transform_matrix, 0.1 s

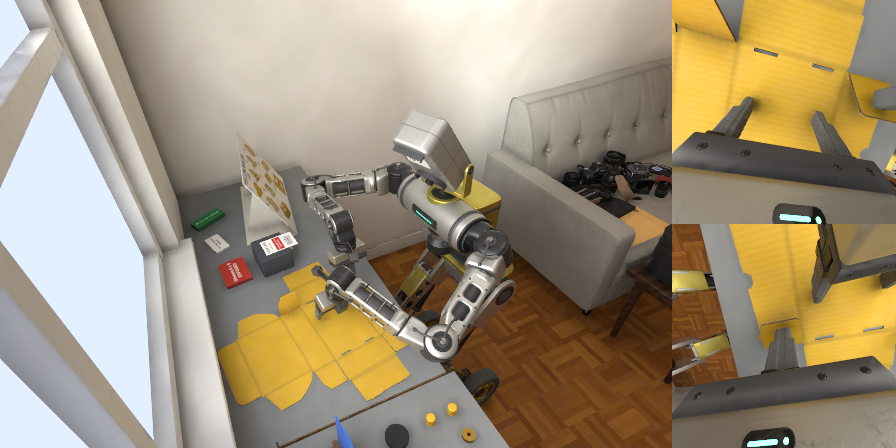R 355 -32 50, -1 18 -98, 100 6 0, 0. L 455 16 17, 2 -38 -93, -100 -5 0, 82. Base. Camera 763 789 1000, -32 -71 -62, -88 47 -8
right matrix: -0.056 0.998 -0.009 0.355 0.983 0.056 0.177 -0.032 0.177 0.001 -0.984 0.050; gripper: 0.000
left matrix: 0.044 -0.999 0.020 0.455 -0.925 -0.049 -0.378 0.016 0.378 -0.002 -0.926 0.017; gripper: 0.082
base: 0.000 0.000 0.000

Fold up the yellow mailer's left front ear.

right matrix: -0.056 0.998 -0.011 0.361 0.983 0.057 0.177 -0.032 0.177 -0.001 -0.984 0.080
left matrix: 0.044 -0.999 0.020 0.454 -0.926 -0.048 -0.375 0.013 0.376 -0.001 -0.927 0.003
